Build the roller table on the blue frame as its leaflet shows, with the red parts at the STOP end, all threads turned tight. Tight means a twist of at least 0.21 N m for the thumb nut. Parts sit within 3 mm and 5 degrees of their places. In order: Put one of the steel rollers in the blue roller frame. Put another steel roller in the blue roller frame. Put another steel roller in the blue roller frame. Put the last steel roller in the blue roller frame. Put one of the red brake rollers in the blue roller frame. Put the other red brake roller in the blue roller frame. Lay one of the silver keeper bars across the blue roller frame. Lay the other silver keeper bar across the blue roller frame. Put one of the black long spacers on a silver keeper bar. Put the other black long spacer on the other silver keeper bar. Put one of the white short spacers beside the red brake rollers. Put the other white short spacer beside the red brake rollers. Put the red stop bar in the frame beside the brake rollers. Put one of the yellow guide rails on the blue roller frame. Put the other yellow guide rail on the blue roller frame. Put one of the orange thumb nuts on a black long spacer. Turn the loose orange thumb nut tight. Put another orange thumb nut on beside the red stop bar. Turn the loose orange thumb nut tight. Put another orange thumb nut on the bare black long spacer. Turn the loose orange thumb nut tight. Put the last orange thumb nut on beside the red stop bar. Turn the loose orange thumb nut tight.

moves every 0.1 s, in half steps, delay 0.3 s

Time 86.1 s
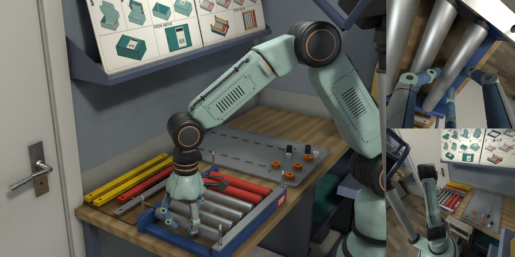C522 R497660487500600500441500419041t500470647i524514647m476514647e568551504

Rt500512496i490494495m509493496
Rt500513496i492493497
Ri496493498m504493498
Rt500512496i498493498m503493498
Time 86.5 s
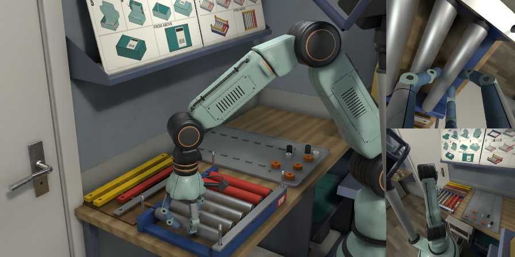C522 R497660487500600500441500419031t500471647i517512645m483512645e568551504

Ri499492498m503492498
hold
R502500500
R506500500i499492498m502492498
R506498500
R504498500
Rt500506498i500496499m501496499
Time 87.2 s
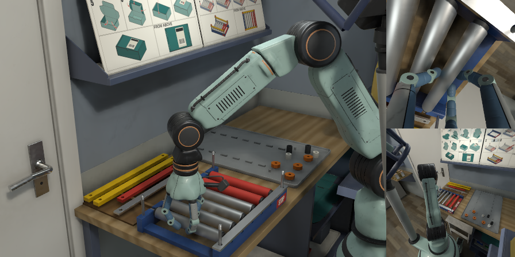C522 R497660486500600500441500419030t500471647i516512645m483512645e569550504

R500500500t500500499i499500500m501500500
Rt500498500i502501500m498501500
Rt500497500i503502500m497502500
Ri503501500m497501500
hold
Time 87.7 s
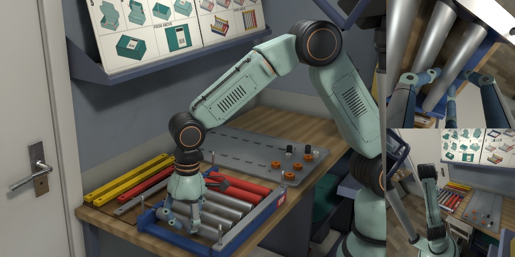C522 R497660486500600500441500419031t500470647i516512645m483512645e569550504

Rt500501500
Rt500502500
hold
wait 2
R500492500t500498500i506502501m494502501
